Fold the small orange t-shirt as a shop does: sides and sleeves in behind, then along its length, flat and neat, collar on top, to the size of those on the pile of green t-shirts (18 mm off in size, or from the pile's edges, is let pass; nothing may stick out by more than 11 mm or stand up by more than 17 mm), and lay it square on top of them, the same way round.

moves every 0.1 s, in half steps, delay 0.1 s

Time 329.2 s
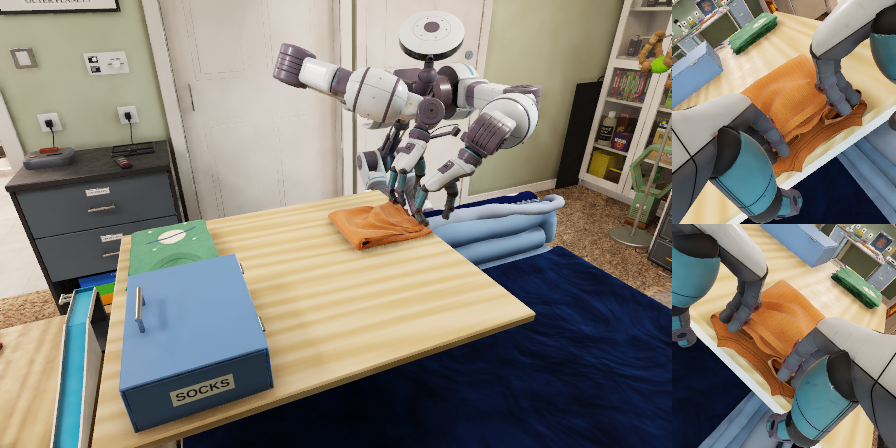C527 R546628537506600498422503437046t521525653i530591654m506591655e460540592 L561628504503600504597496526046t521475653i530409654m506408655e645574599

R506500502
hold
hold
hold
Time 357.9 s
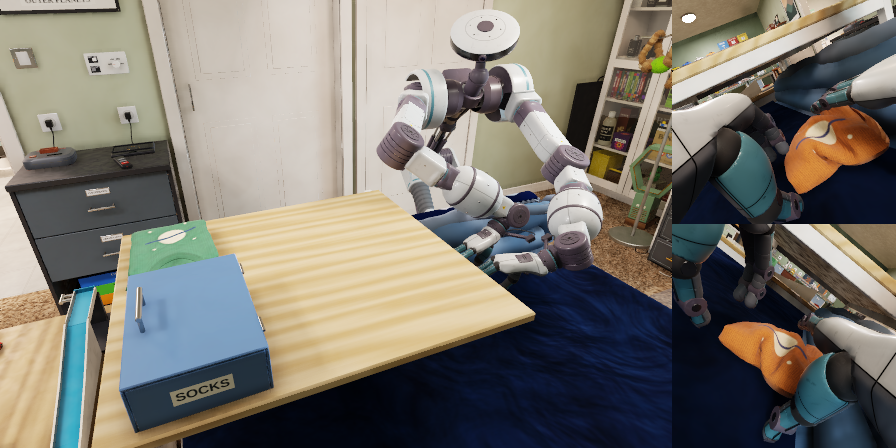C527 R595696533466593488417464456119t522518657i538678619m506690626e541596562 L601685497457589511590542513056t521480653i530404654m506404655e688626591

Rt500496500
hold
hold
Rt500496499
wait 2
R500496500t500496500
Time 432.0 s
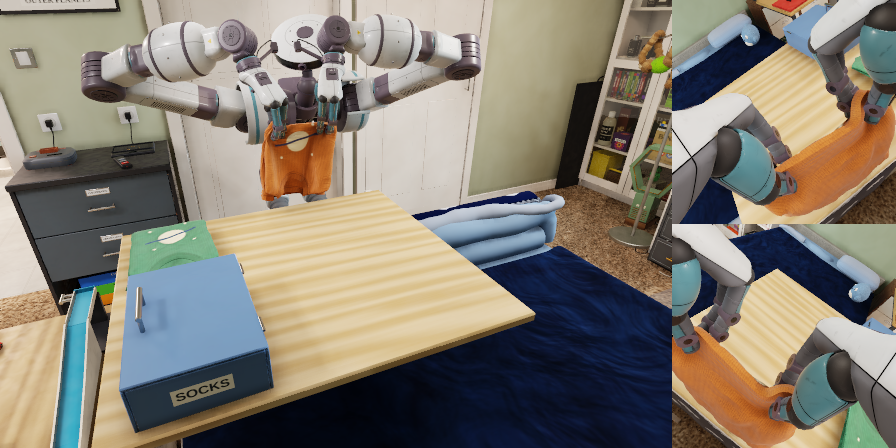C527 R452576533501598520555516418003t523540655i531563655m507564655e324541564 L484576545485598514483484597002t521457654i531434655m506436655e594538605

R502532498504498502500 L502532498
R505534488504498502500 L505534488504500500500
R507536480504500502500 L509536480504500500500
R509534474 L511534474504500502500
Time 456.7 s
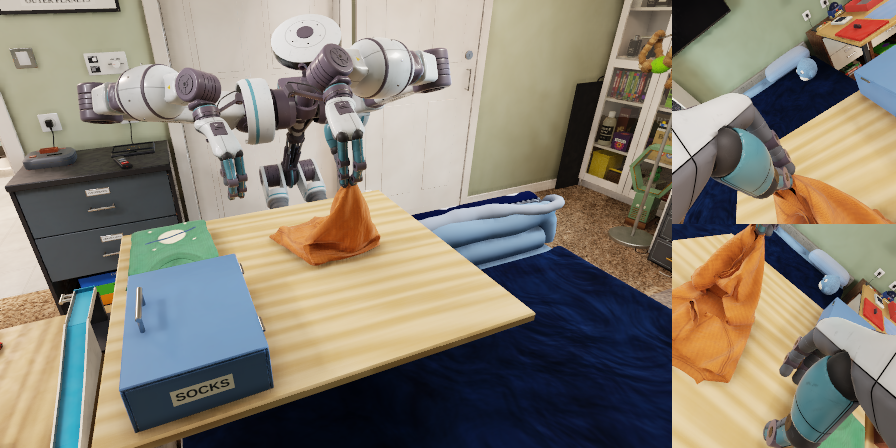C527 R426599495496600506550507414062t521517653i530599654m506599654e314560568 L499581460505599487463514592000t518449653i528437655m506436654e563544577

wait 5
L500500498
L502500496
L506504490498498500500
L513506483498496500500
L519510477498496500500
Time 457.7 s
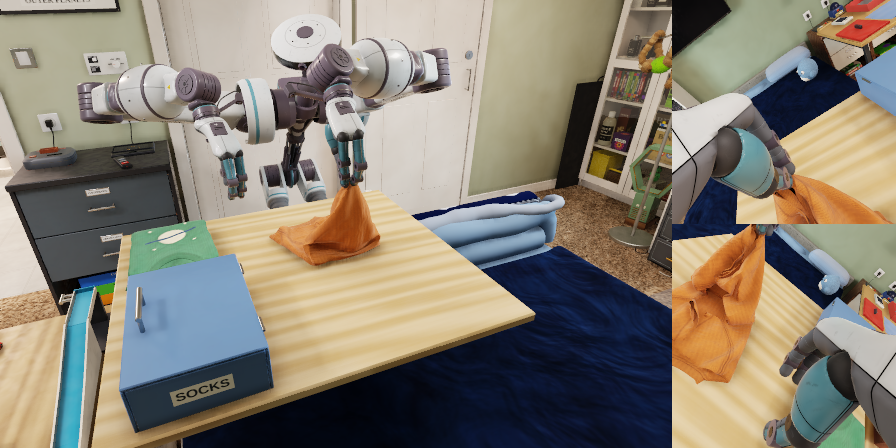C527 R426599495496600506550507414062t521517653i530599654m506599654e314560568 L500581459505599487463514592000t518449653i528437655m506436654e563544577

L525514469496496498500
L530518465494494498500
L530520461494494498500
L532522461496492498500e488514489
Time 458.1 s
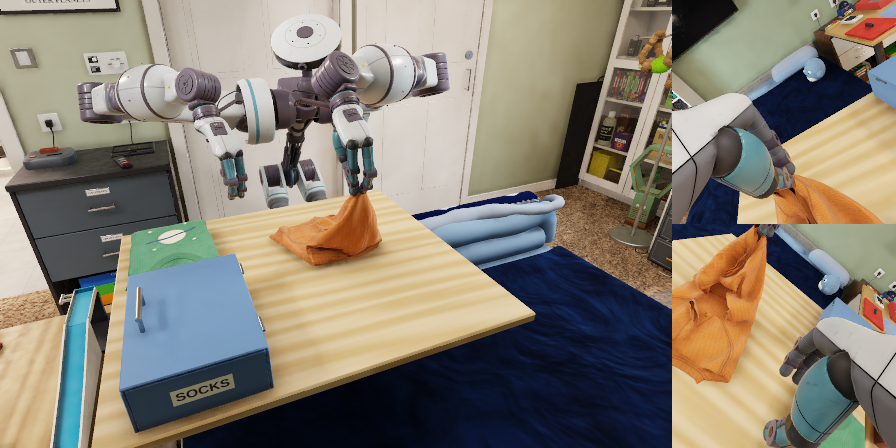C527 R426599495496600506550507414062t521517653i530599654m506599654e314560568 L505584452507599485460516590000t518449653i528437655m506436654e562547575

L530526461496492498500e488512491
L528526461494494498500
L530528463494494498500
L532530465494492498500
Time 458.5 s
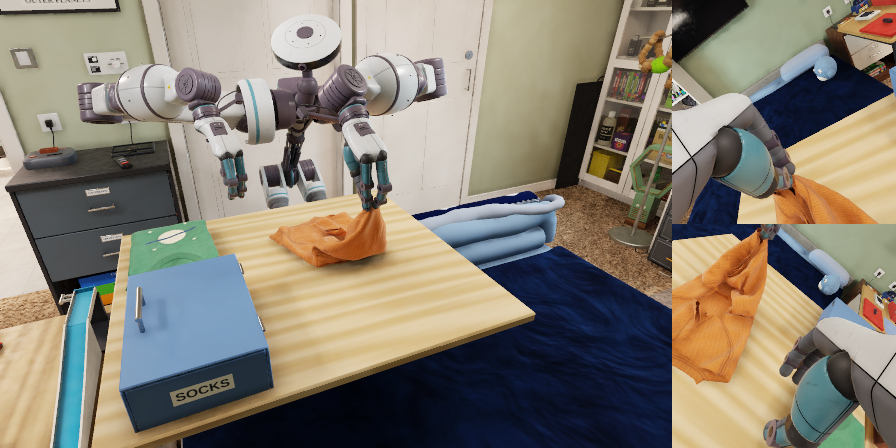C527 R426599495496600506550507414062t521517653i530599654m506599654e314560568 L511589444509598483456519588000t518449653i528437655m506436654e559550573

L530532467494494498500
L528536467494494496500
L526538467494494496500e488522489
L524540467494494498500e488520489
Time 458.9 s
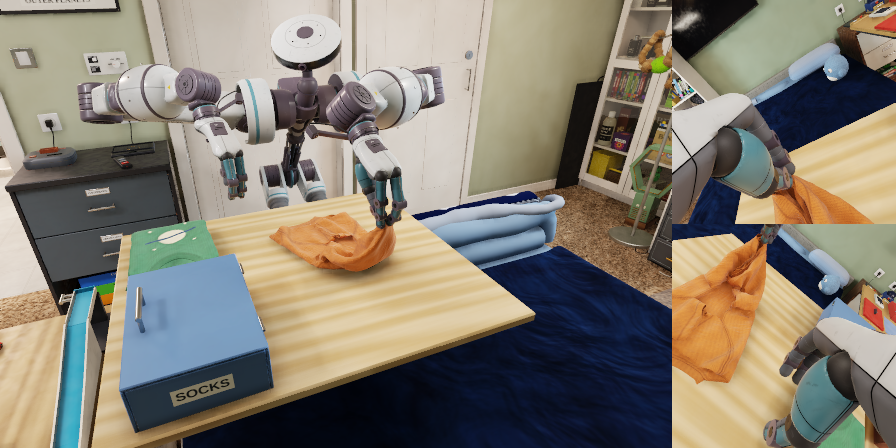C527 R426599495496600506550507414062t521517653i530599654m506599654e314560568 L518596437511597480452523585000t518449653i528437655m506436654e557555570

L525540469494494498500e490524492
L525542471494494496500e490528492
L523546473494494496500e488524491
L523546473494496498500
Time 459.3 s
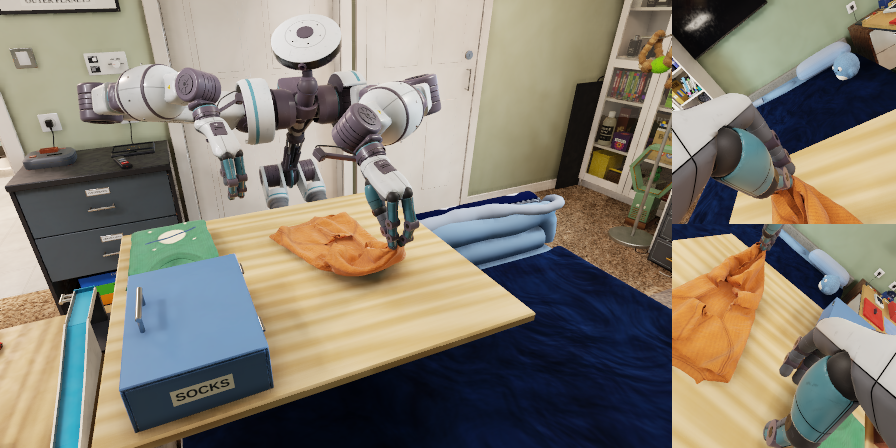C527 R426599495496600506550507414062t521517653i530599654m506599654e314560568 L523604430514596477449527582000t518449653i528437655m506435654e554561568

L521544473494496498500
R500500500 L521546475494496498500
L519550477496496496500
L517546479496498496500
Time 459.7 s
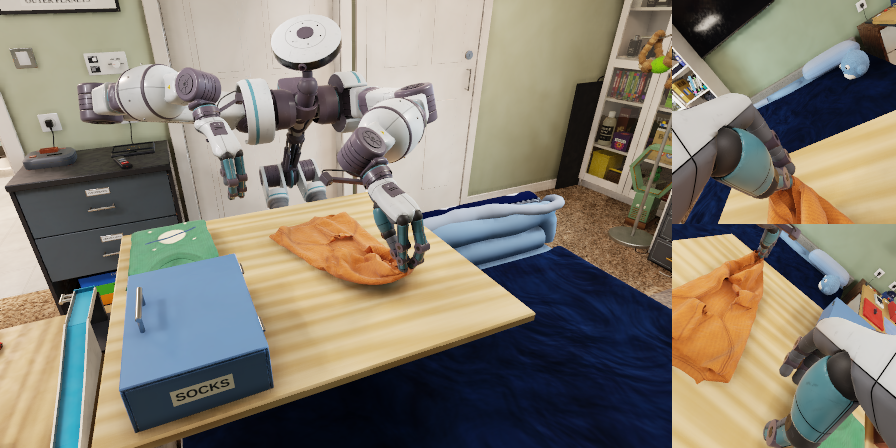C527 R426599495496600506550507414062t521517653i530599654m506599654e314560568 L528614424517595474447531579000t518449653i528437655m506435654e552567566

L513542483496498498500
L513534487496498498500i501520491
L506526492e492510496
L504516494498498498500
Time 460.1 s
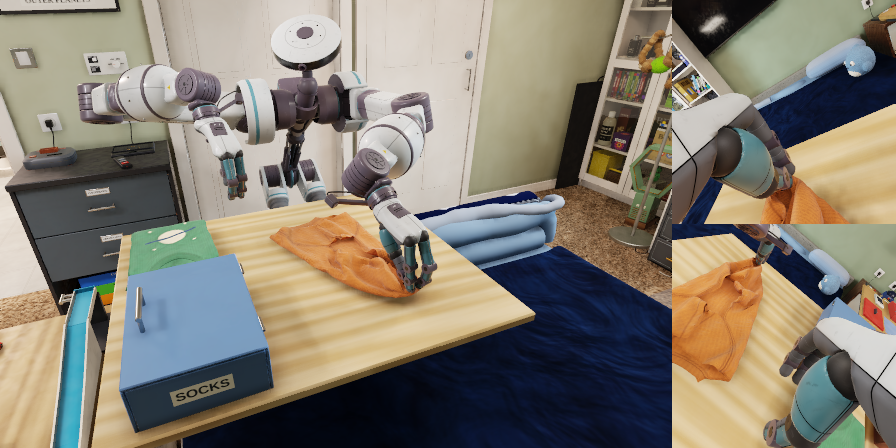C527 R426599495496600506550507414062t521517653i530599654m506599654e314560568 L531623420519594472446533577000t518449653i528438655m506435654e549573564

Lt506470487
hold
hold
hold
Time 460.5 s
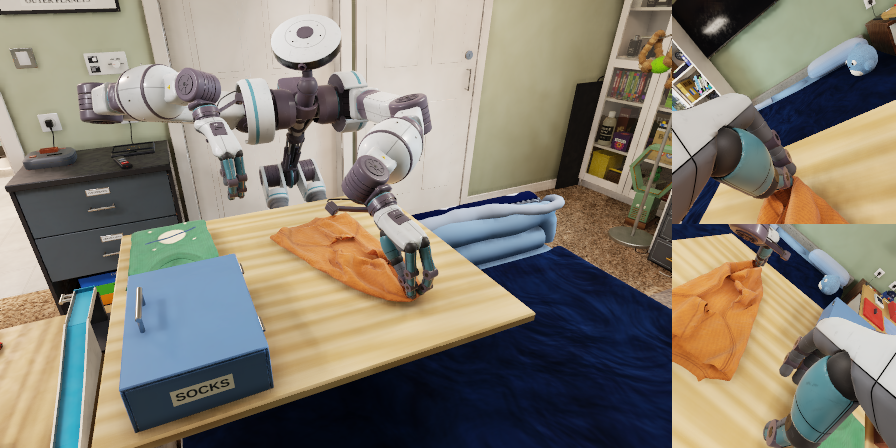C527 R426599495496600506550507414062t521517653i530599654m506599654e314560568 L532625420520594472446535577000t518449653i529439654m506435654e548574563

R502498496t500502500i500498500m500498500 L500502500t506471488i500518492
R502498492t500505500i500495500m500495500 L500504500t505483493i500508496m500501497
R507496486498500500500 L500506500t504507499i501487501m500488500
R511494480498498498500t500504500i500495500m500495500 L500506500t504524500i502473501m500482500
R515490473498498498500t500504500i500496500m500496500 L500508502t504526501i501472500m500477500
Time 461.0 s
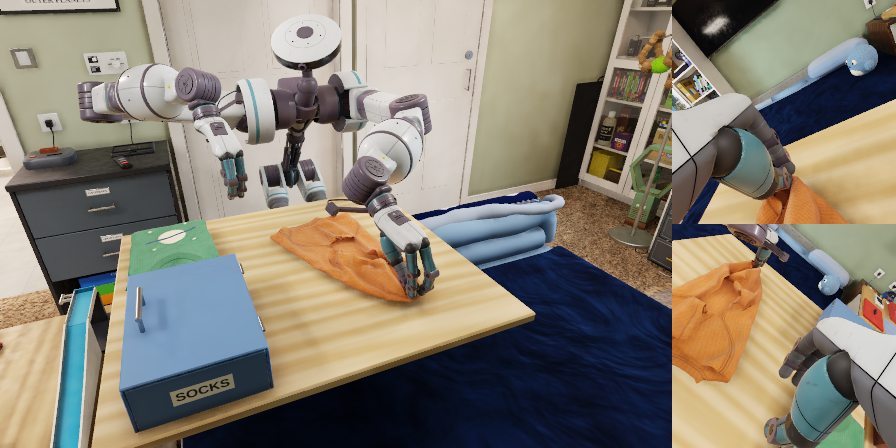C527 R427598493496600506550507414055t521520653i530595654m506595654e315559567 L532626420520594472446535577000t518449652i529436654m506431654e548574563

R517490469498498498500t500504500 L500508502t501520500i501483499m500484500
R522488465496496498500m500499500 L500508502t500508500i501494499m500492500
R522490463496496498500t500508499i500494500m500497500 L500506500
R524490461496498498500t500499500i500501500m500500501 L498506500
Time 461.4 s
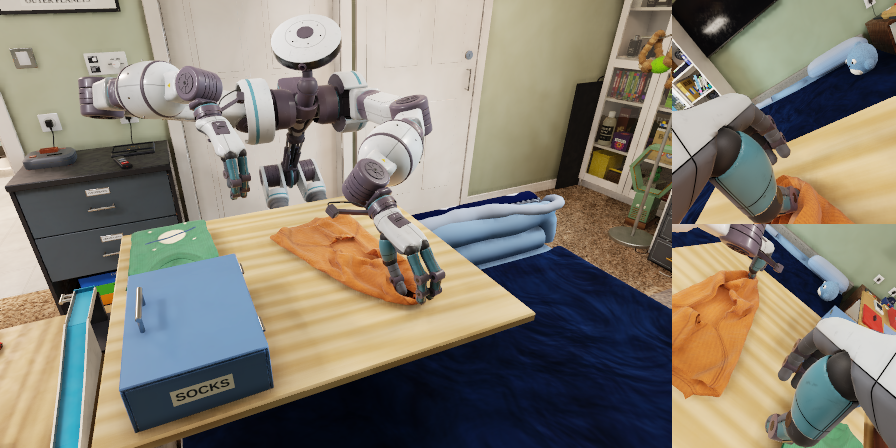C527 R431596487498600504552505415047t522524653i530591654m506591654e319555564 L532627420520594472446535577044t522474653i530410654m506409654e549575563

R526492461496498498500t500499500i500501500m500500501
R530492463496496498500m500501500 L500496502500502502500
R528494463496496498500 L502486504502502502500
R530496463496496498500 L504472506504500502500
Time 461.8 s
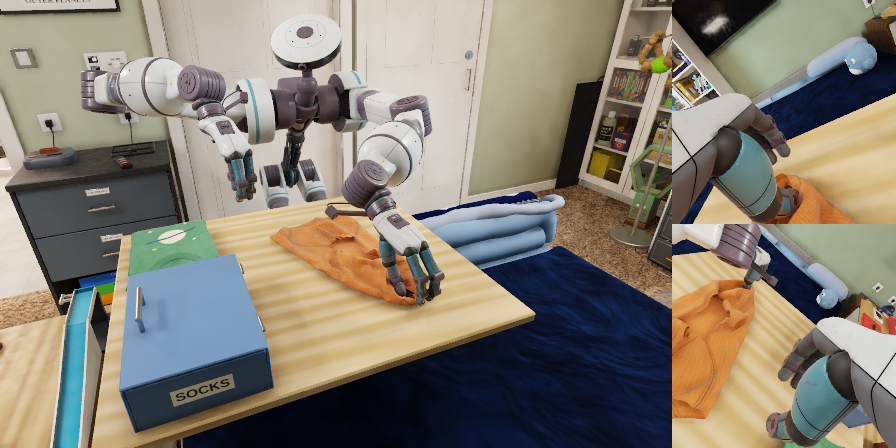C527 R436594478499600502554502416045t521525653i530591654m506591655e324550559 L531627420519594472446534577045t521474653i530409654m506409654e549575564

R530498465496498498500e527492475 L504458510504500502500
R530500465 L505448514506502504500
R532500465498498500500 L505446518506504506500
R534500465 L507454522508504506500e522470511
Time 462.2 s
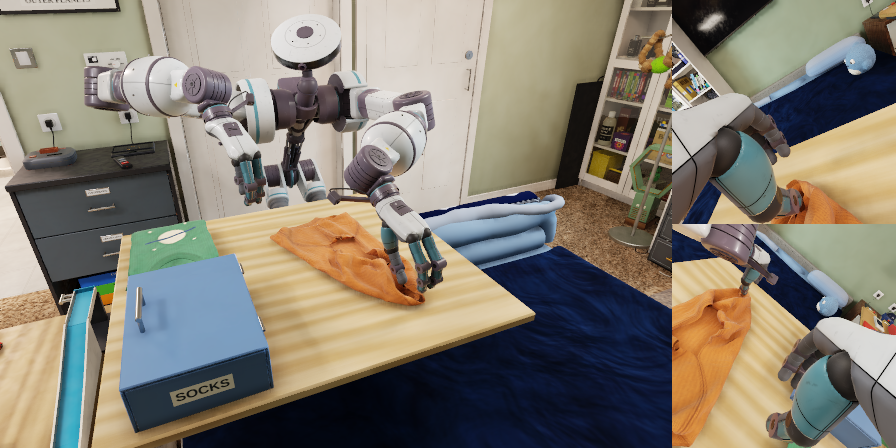C527 R442594471500600500556500417045t522525653i530591654m506591655e330547554 L532620422517595474446531578045t521475653i530409654m506409654e551571565

R537500468 L507462524508504504500e521468513
R537502470500498500500 L507466528508504504500
R537502470 L505470532510504504500
R539502470 L506470538510504506500
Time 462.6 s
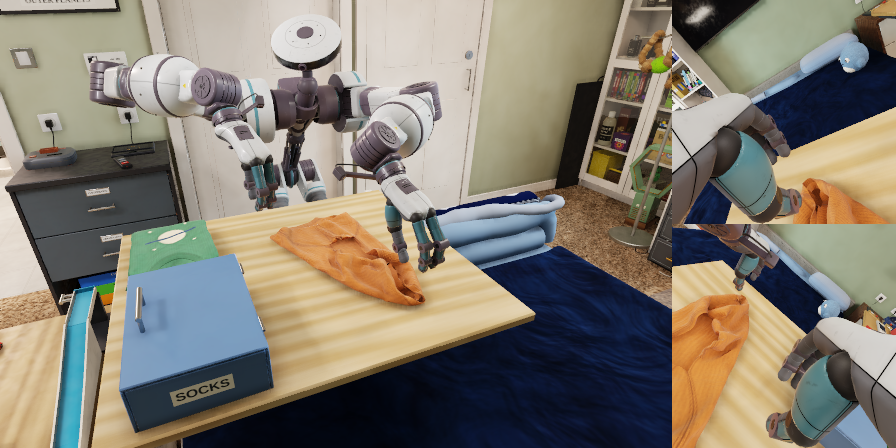C527 R450594464500600500557501418045t522525653i530591654m506591655e339543549 L533611428513597479447525581045t521475653i530409654m506409654e557565568

R541502472498498498500 L506474542510504506500
R545504472 L506476544510504506500
R545506472 L506476548510506504500
R545506472500498500500 L506478552510504504500e541478528
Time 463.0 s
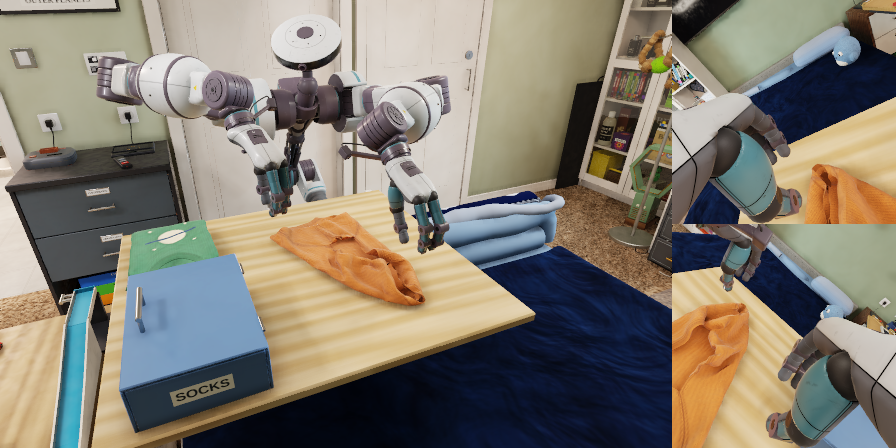C527 R459595458500600500558500419045t522525653i530591654m506591655e347541543 L534606437509598485449518584045t521475653i530409654m506409654e564561573

R547506474 L505480556510504506500e543476534
R547508476 L505482560510504506500
R547508478 L507484562510504506500
R545510480498498500500e541504478 L507488566510504504500
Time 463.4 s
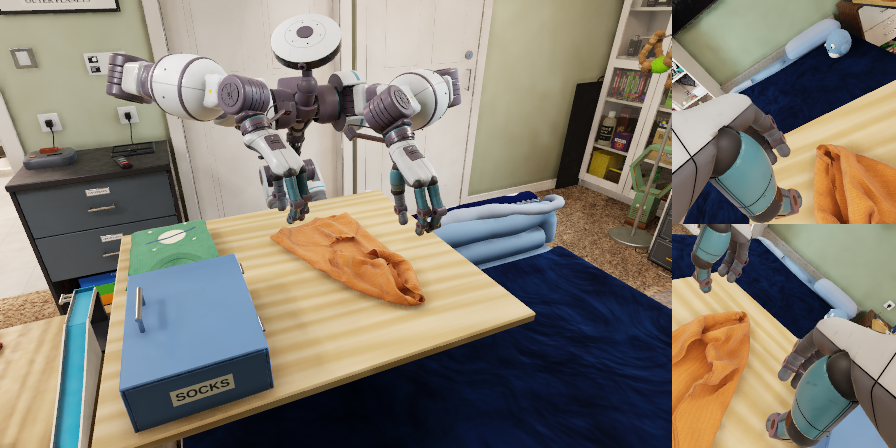C527 R469596452500600501559500419045t522525653i530591654m506591655e358539538 L535601449505599491451511587045t521475653i530409654m506409654e574557579

R541508482 L507492566510506504500
R535508484 L505494562510504504500
R529506487 L505496556510504504500e533494530
R518504491 L504498542e525492525
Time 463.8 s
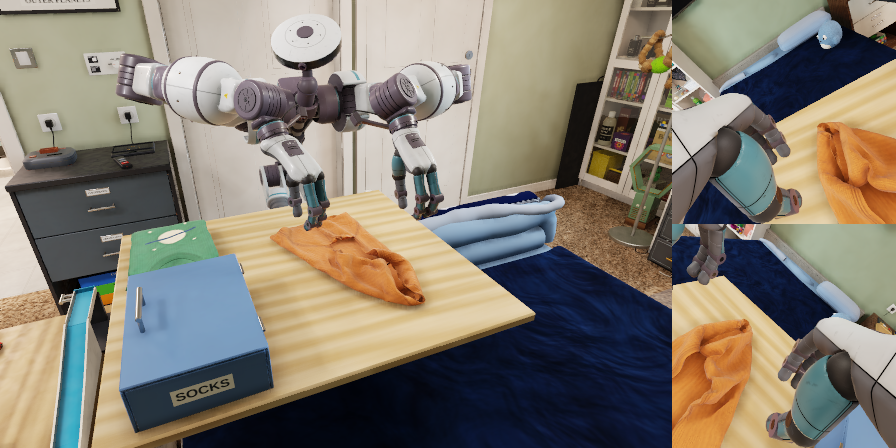C527 R477598448500600500560500420045t522525653i530591654m506591655e366539534 L536599463501600496454504589045t521475653i530409654m506409654e583555587

R510504494 L503500526504500502500e513492515
L499502512504500502500e506498506
R502502498 L498500502
R500500500
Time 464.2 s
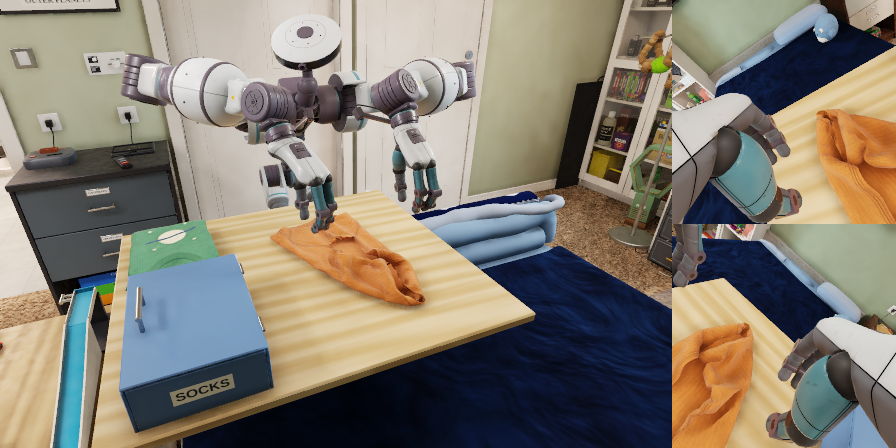C527 R480599447500600500560500420045t522525653i530591654m506591655e369539533 L537599469500600499455501589045t521475653i530409654m506409654e587554591

hold
hold
B502497502
B506491506
